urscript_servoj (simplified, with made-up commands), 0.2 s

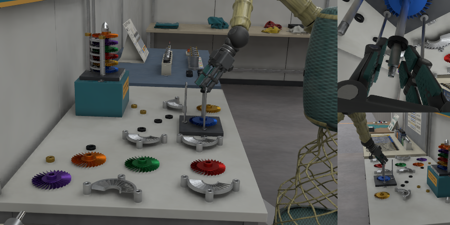R joints 133 -4 61 113 -109 -35 91, 577 339 183, 46 45 -77, -70 71 0, 31. Torso joints 565. Base. Camera 263 1955 579, 26 -92 -30, -96 -28 3
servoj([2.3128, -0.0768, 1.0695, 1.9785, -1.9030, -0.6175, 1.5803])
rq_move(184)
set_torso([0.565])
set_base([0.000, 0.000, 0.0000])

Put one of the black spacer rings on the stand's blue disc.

servoj([2.2369, -0.1008, 1.0421, 1.9853, -2.0441, -0.6454, 1.6820])
rq_move(207)
